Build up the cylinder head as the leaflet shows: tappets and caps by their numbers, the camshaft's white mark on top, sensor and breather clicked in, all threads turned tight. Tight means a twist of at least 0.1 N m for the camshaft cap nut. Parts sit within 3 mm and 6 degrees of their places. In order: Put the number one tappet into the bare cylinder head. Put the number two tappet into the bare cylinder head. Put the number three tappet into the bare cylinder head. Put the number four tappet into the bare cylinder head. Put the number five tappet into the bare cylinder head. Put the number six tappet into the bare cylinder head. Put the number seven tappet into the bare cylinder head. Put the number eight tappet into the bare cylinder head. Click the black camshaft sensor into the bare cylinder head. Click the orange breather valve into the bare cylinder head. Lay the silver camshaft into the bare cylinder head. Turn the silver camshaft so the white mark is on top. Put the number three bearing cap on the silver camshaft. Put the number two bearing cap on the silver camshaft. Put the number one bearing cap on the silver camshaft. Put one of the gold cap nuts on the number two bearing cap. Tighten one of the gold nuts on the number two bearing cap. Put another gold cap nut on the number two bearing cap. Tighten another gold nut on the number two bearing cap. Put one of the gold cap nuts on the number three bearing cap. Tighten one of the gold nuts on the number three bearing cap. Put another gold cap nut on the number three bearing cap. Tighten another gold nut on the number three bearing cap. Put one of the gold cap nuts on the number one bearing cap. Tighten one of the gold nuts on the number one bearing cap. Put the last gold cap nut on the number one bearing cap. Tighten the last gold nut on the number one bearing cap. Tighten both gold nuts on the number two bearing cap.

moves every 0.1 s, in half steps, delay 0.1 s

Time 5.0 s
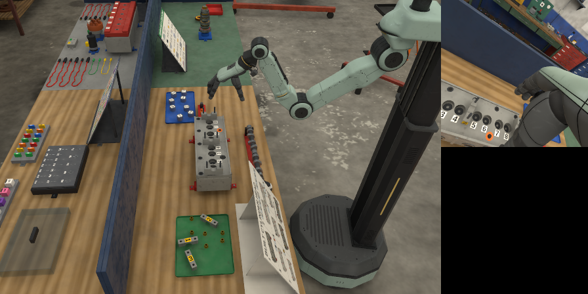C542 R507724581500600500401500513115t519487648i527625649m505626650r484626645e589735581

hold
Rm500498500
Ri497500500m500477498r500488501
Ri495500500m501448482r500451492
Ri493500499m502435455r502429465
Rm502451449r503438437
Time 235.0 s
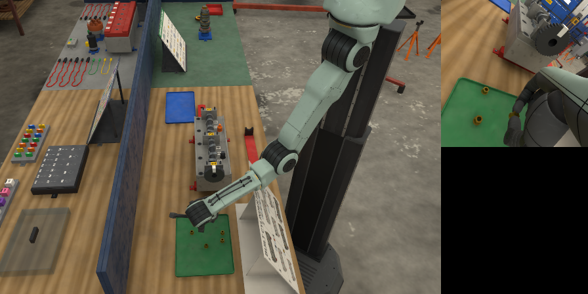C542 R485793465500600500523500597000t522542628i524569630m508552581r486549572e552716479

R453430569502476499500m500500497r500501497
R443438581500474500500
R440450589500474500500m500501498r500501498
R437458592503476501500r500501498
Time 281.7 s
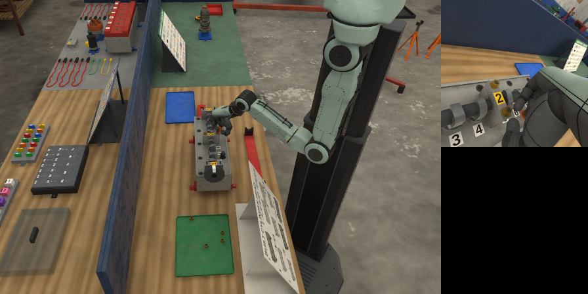C542 R501765570500600500431500573006t523538629i524575631m508552590r486548580e595730506

R486502486500480500500
R496500495500480500500
hold
hold
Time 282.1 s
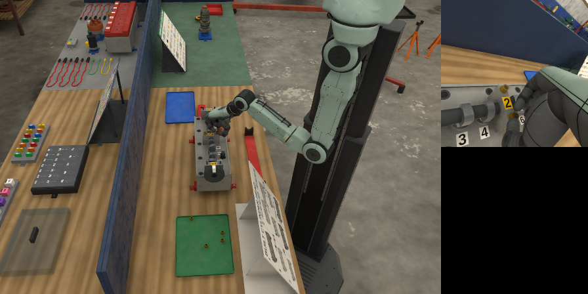C542 R498765568500600500422500563006t523538629i524575631m508552590r486548580e594730507

hold
hold
R500500500
hold
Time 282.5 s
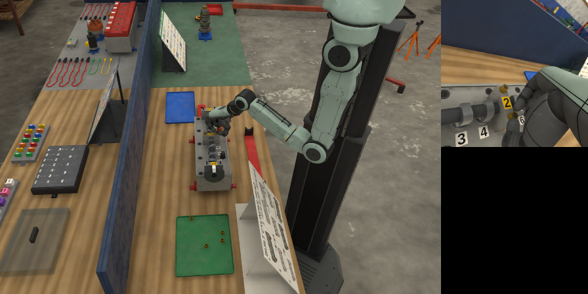C542 R498765568500600500422500563006t523538629i524575631m508552590r486548580e594730507

R501500502500492500500t499502500i500496500
R500500500500478500500t499503500i500495500
R498500501500468500500i501495500
R498500501500466500500t500503500i501495500
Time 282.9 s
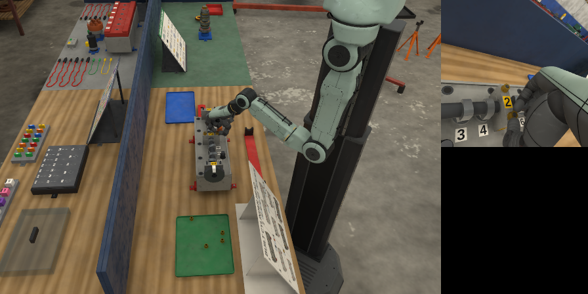C542 R498765568500600500416500554003t522540629i524571631m508552589r486548580e594730507

R500498500501472502500t500498500i500495500
R500500500500486500500t500499499i500499499
Rt501509495i501491494m500500498r500500498
Rt503519490i504483488m500500496r500500496
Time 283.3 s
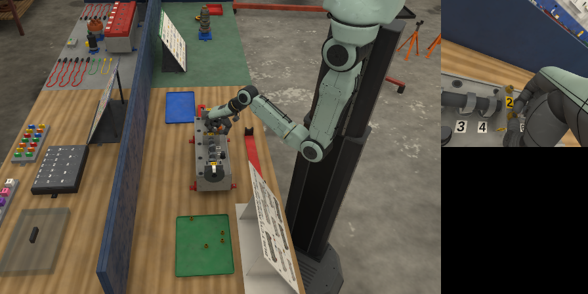C542 R498765569500600500408500539002t522539628i524569631m508552589r486548580e593730509

R502500499500510500500t504525486i505477484
R502498499501524502500i505478485m500500496r500500496
R502498499500534500500t503524487i505476485m500500496r500500497
R502498499500536500500t504524486i505476484r500500497
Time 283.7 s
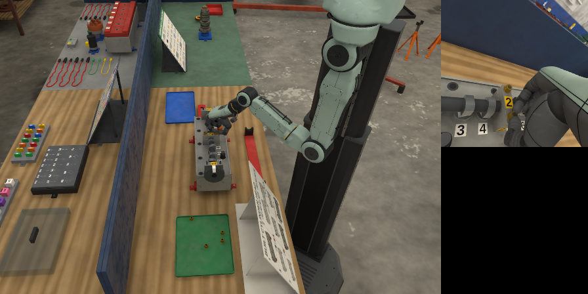C542 R498765568500600500413500550000t521542628i525568630m508552585r486548575e593730508

R502500499500536500500m501500496r500501497
R502500499500538500500m501500496r500501497
R502500499500538500500
R502500499500536500500m500500497r500501497
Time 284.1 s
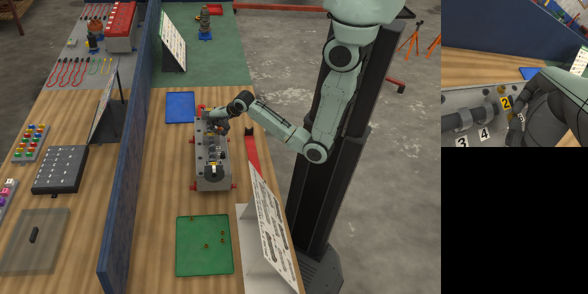C542 R498765568499600500431499572000t520542628i525568631m509552580r486549571e595730507

R503502501500528500500
R503502501500514500500t507525485m500501498r500501497
hold
hold
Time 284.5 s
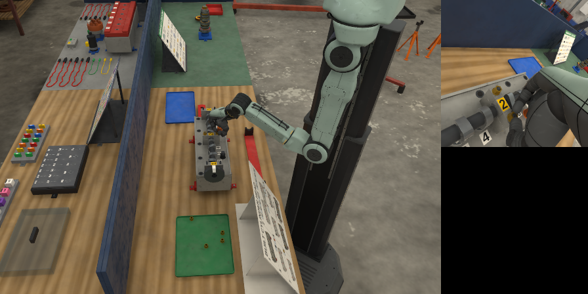C542 R498765568499600500443499582000t519542628i525568631m508553577r486550568e594730507

Rt506519489i504481487m500501499r500501499
Rt502507497i501493497m499500500r500500501
Rt500499500i500500501m500499500r500500501
Ri500501500m500499501
Rt500499500
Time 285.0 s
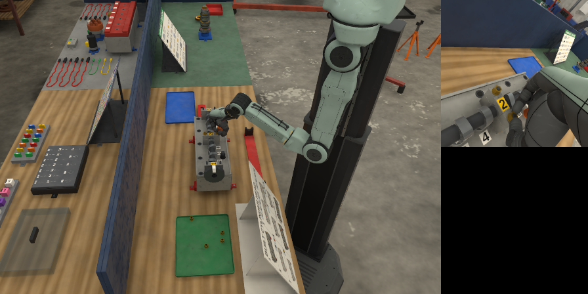C542 R498765568499600500443499582000t519541628i525569632m508553577r486551568e594730507

R500500500t500499500i500501499
Rt500497500i500503500
Rt501493500i499508499m500500504r500499503
Rt503494500i499507499m500500507r500499506
Rt503498500i499503499m500500507r500499506
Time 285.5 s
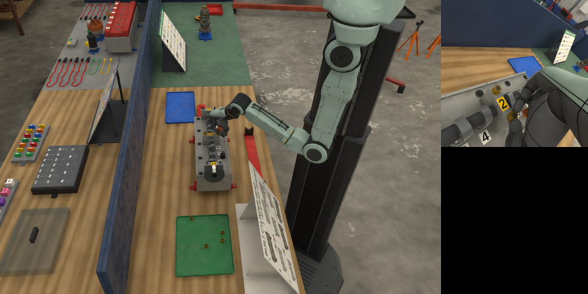C542 R498765568499600500443499582006t519538628i524573631m508553578r486550569e594730507

Rt502502500m500500507r500499507
Rm500500506r500499505
Rr500499504
Rt501501500
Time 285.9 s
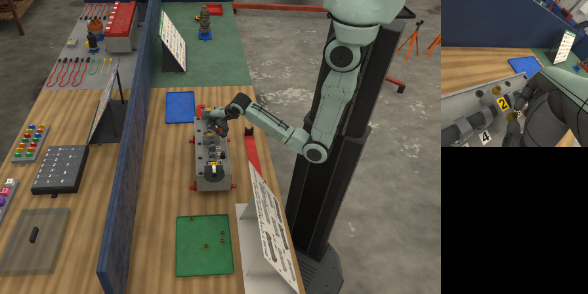C542 R498765568499600500443499582009t521536628i524576630m508552587r486549577e594730507

Rr500500501
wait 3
R499502498
hold
hold
